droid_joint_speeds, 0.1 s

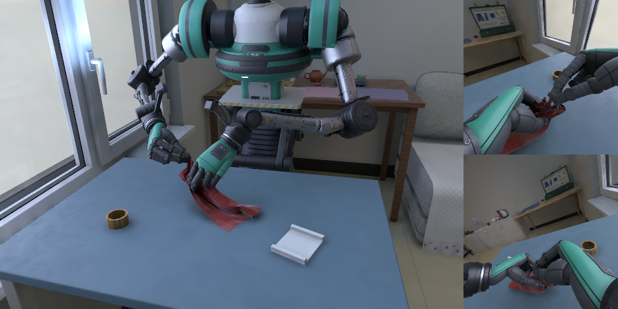R joints -6 54 -17 123 64 -21 52, 431 -109 130, 10 88 -46, 99 -11 0, 0, tips 15 43 125, 24 50 125, 6 49 126, -10 43 56, -22 42 51. L joints 31 23 -54 107 22 -58 60, 445 -77 61, -9 -49 -87, -99 17 1, 2, tips 15 -37 126, 25 -54 126, 7 -53 126, -10 -43 58, -21 -41 53. Torso joints 263. Base. Camera 1180 264 478, -88 -29 -39, -30 95 -3

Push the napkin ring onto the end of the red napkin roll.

[-0.20, 0.04, -0.01, 0.02, -0.01, 0.17, -0.08, 1.00, 0.000, 0.000, 0.000, 0.000, 0.000, 0.000, 0.000, 0.000, 0.000, 0.000, 0.000, 0.000, 0.000, 0.000, 0.000, 0.00, 0.00, 0.00, 0.00, 0.00, 0.00, 0.00, 1.00, 0.000, 0.000, 0.000, 0.000, 0.000, 0.000, 0.000, 0.000, 0.000, 0.000, 0.000, 0.000, 0.000, 0.000, 0.000, 0.000, 0.000, 0.000, 0.00]
